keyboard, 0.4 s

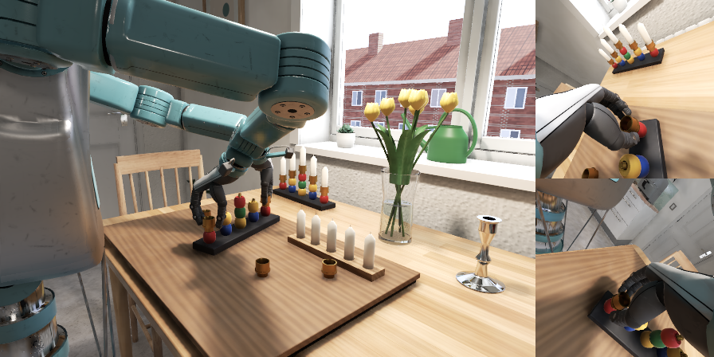R -135 277 766, 0 100 0, -85 0 52, 35, tips 16 21 125, 23 71 125, 7 72 125. L -7 277 960, 1 100 0, -7 0 -100, 35, tips 14 -22 124, 24 -71 125, 6 -72 126. Base. Camera 374, 0 23 97, 100 0 0

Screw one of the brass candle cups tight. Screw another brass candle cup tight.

R> a1 q7 L> a1 q7 x1
